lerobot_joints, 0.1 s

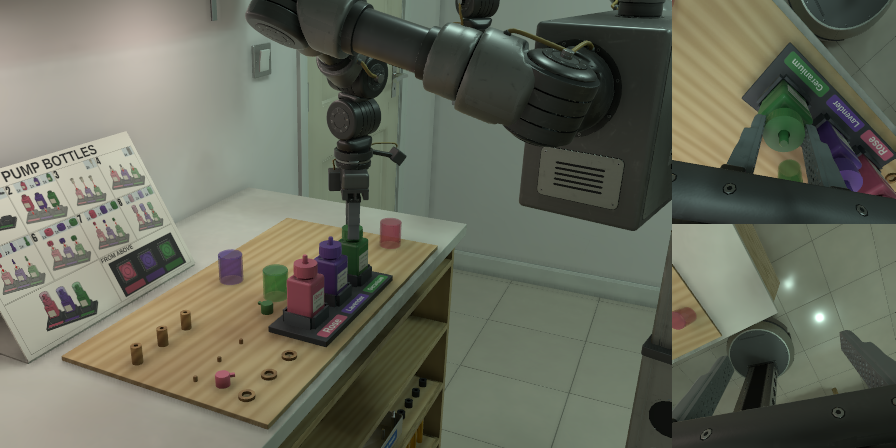R joints 131 39 -122 111 -75 27 156, 489 -312 298, 0 0 -100, 0 -100 0, 110. L joints 109 19 -124 117 -58 4 -134, 457 163 124, 0 0 -100, -68 73 0, 38. Torso joints 803. Base. Camera -285 1118 595, 59 -72 -36, -77 -63 0
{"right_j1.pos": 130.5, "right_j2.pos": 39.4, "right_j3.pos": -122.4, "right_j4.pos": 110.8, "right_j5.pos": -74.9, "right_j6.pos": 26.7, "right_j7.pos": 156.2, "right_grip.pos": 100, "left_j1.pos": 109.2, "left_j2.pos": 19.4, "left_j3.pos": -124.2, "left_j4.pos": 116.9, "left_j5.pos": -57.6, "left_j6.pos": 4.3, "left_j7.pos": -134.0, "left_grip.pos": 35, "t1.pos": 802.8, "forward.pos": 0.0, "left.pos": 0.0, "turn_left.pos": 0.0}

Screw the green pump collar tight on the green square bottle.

{"right_j1.pos": 130.5, "right_j2.pos": 39.4, "right_j3.pos": -122.3, "right_j4.pos": 110.8, "right_j5.pos": -74.9, "right_j6.pos": 26.7, "right_j7.pos": 156.2, "right_grip.pos": 100, "left_j1.pos": 109.2, "left_j2.pos": 19.5, "left_j3.pos": -124.3, "left_j4.pos": 117.0, "left_j5.pos": -57.6, "left_j6.pos": 4.3, "left_j7.pos": -134.4, "left_grip.pos": 45, "t1.pos": 802.8, "forward.pos": 0.0, "left.pos": 0.0, "turn_left.pos": 0.0}
